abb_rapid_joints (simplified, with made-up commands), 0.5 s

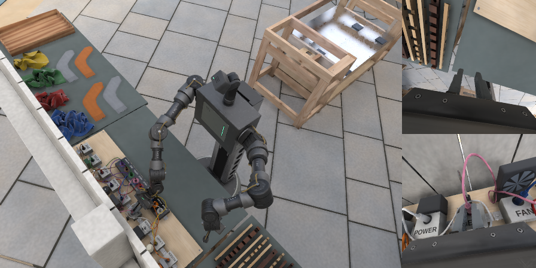R joints 79 -13 -116 48 -35 -40 -37, 747 56 72, 81 3 -58, 3 -100 0, 12. L joints 124 42 -139 91 -80 39 -45, 466 429 243, -33 -6 -94, 17 -99 0, 27. Torso joints 775. Base. Camera 923 640 1745, -41 -38 -83, -77 63 9
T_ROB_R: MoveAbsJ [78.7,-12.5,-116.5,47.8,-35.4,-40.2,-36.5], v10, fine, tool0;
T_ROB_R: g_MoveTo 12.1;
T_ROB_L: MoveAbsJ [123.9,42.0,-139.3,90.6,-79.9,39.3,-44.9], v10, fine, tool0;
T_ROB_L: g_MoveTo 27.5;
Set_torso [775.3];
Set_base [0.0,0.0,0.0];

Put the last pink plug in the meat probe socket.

T_ROB_R: MoveAbsJ [78.7,-12.5,-116.5,47.8,-35.5,-40.1,-36.5], v10, fine, tool0;
T_ROB_R: g_MoveTo 27.1;
T_ROB_L: MoveAbsJ [123.8,41.9,-139.3,90.5,-79.9,39.3,-45.0], v10, fine, tool0;
